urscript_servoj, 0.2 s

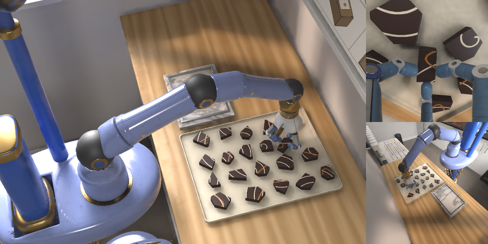R joints 0 63 8 60 -8 58 -93, 666 39 863, 0 0 -100, -19 98 0, 27, tips 0 -24 133, 18 12 132, -17 9 131. Torso joints 577. Base. Camera 118 -1040 2428, 12 63 -77, 96 -28 -8
servoj([0.0022, 1.1019, 0.1379, 1.0431, -0.1483, 1.0087, -1.6210])
rq_move(206)
set_thumb([0.000, -0.024, 0.133])
set_index([0.018, 0.012, 0.132])
set_middle([-0.017, 0.009, 0.131])
set_torso([0.577])
set_base([0.000, 0.000, 0.0000])

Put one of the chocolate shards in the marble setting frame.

servoj([0.0017, 1.0684, 0.1431, 1.0516, -0.1488, 1.0341, -1.6255])
rq_move(233)
set_thumb([0.000, -0.019, 0.130])
set_index([0.014, 0.007, 0.129])
set_middle([-0.014, 0.008, 0.129])
